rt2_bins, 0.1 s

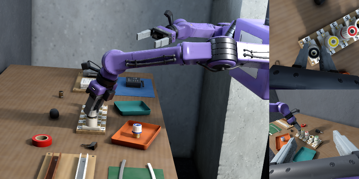R 475 -235 1064, 82 54 -16, 57 -82 13, 94. L 727 114 881, 29 -31 -90, -73 -69 0, 30. Camera 862 1573 1412, -18 -94 -29, -98 17 7

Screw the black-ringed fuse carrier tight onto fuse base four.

0 128 128 128 128 128 128 0 128 128 128 127 128 113 254
